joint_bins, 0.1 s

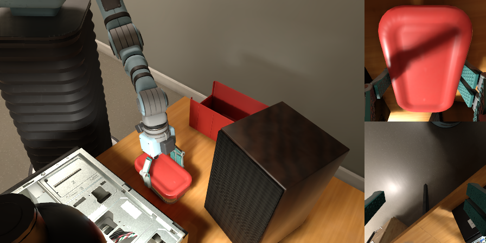R joints 70 0 45 0 -115 0, 552 -212 256, 0 0 -100, 0 100 0, 120. L joints 48 20 37 9 -76 24, 527 407 57, 16 12 -98, -63 78 -1, 97. Torso joints 359. Camera 1045 375 718, -74 11 -67, 9 99 5

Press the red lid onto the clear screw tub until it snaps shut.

129 128 126 128 129 128 255 132 127 119 127 134 127 194 128
